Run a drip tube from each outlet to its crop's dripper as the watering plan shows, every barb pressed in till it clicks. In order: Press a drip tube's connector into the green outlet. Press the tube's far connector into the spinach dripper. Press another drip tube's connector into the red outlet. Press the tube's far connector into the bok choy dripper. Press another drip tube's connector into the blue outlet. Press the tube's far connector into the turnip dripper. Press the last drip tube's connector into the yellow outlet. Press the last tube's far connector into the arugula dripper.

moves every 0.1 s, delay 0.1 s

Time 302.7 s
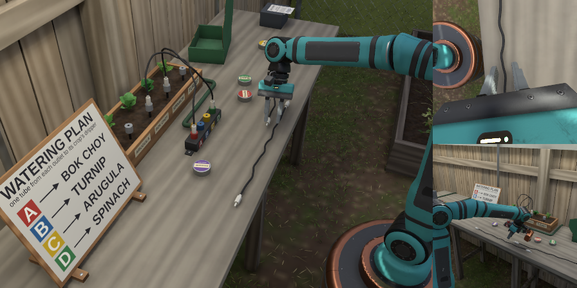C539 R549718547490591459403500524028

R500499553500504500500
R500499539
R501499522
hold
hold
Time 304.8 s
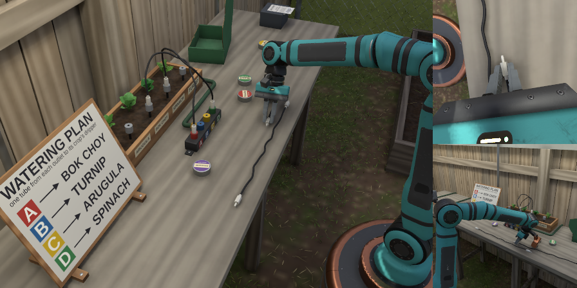C539 R548728558489591459403500526013

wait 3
R501493499
R501487499501500500500
R501482497506496502500
R501481494510491504500
R502480489514487507500
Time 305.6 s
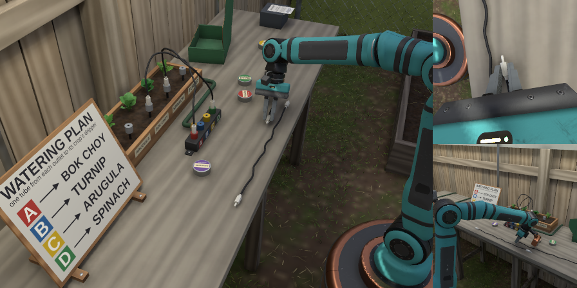C539 R548723557489593464402496521013

R503480486517485508500
R506478482517484509500
R507475478518484510500
R509473475517483510500
R510471472517483511500
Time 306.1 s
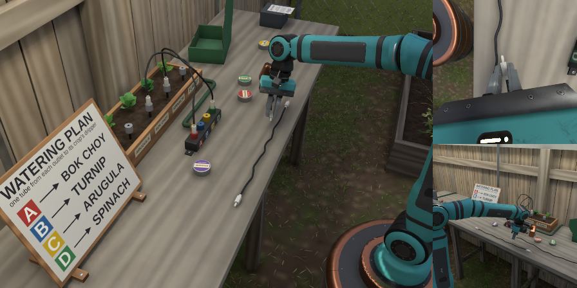C539 R550716551484597482401483499013

R511469470517484511500
R512468469516484511500
R511466468516484511500
R509466468515483512500
R507467469515483512500
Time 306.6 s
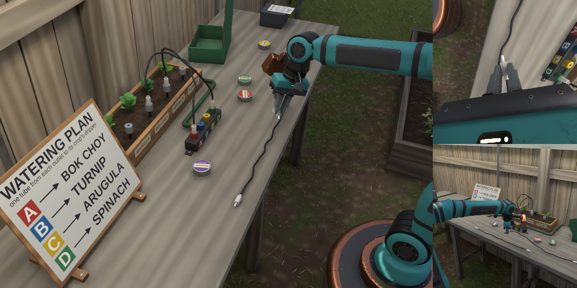C539 R554703539472596499408473472013

R504468471515483512500
R500469473515484512500
R495471477515484512500
R488475480515483512500
R481479485515483512500
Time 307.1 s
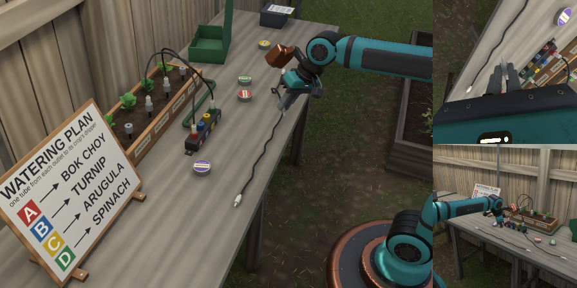C539 R553692529456589510422468446013

R473484490515483513500
R467488494514483513500
R460493498514483513500
R454498502514482513500
R448503506514482513500
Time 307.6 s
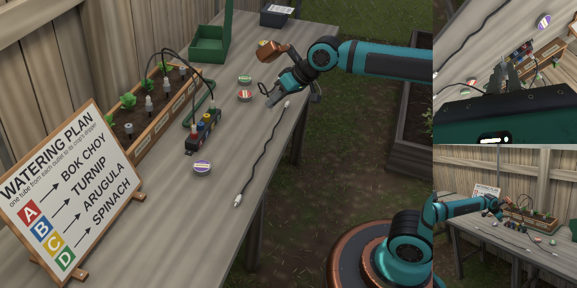C539 R539688527440578514443470424013

R443508510515483513500
R440512513514483513500
R438516514514483513500
R439518515514483513500
R441520516514483513500
